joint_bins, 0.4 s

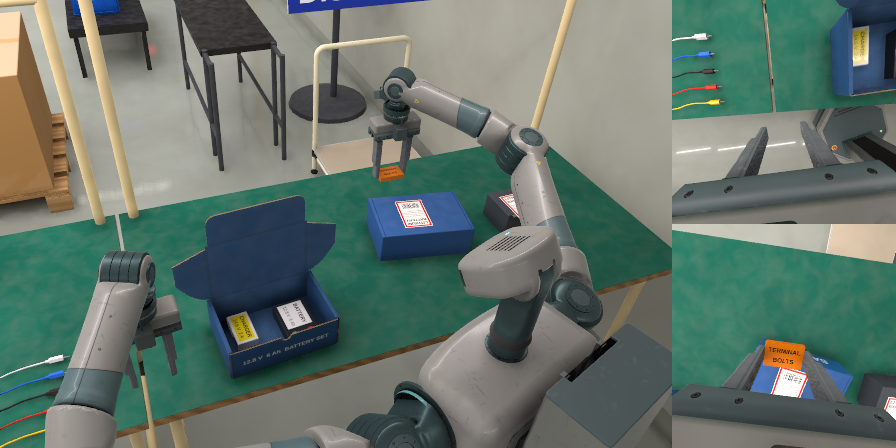R joints 107 41 -91 69 -82 104 -132, 705 -365 157, 0 0 -100, -32 -95 0, 69. L joints 132 70 -112 112 109 -101 27, 479 442 152, 0 0 -100, -24 -97 0, 60. Torso joints 513. Base. Camera -229 625 1077, 58 -50 -64, -63 -78 4

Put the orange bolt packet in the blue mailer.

136 140 130 198 147 124 186 133 128 128 128 128 128 128 128 119 128 128 128 128
